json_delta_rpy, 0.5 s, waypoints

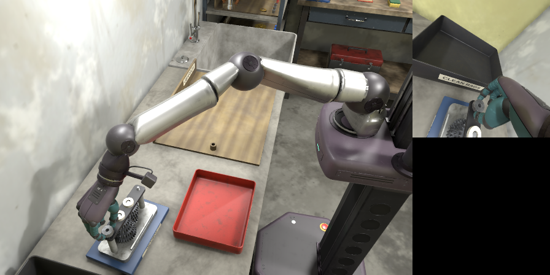R 669 439 991, 0 0 -100, 42 91 0, 12, tips 12 27 125, 18 64 125, 7 45 69, -10 41 62, -22 41 56. Base. Camera 357 810 1697, 13 -72 -68, -98 -20 1

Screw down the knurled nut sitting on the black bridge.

{"arm": {"position": {"x": 0.0, "y": 0.4, "z": 0.5}, "rotation": {"roll": -0.1, "pitch": 0.0, "yaw": -0.3}, "grip": 0.20, "thumb": {"thumb_x": -3.1, "thumb_y": -3.8, "thumb_z": -0.4}, "index": {"index_x": 3.5, "index_y": 4.2, "index_z": -0.4}, "middle": {"middle_x": 0.0, "middle_y": 0.0, "middle_z": -0.3}, "ring": {"ring_x": -0.1, "ring_y": 0.4, "ring_z": -0.3}, "little": {"little_x": 0.5, "little_y": 0.1, "little_z": -0.4}}, "base": {"forward": -1.1, "left": 0.4, "turn_left": 0.0}}
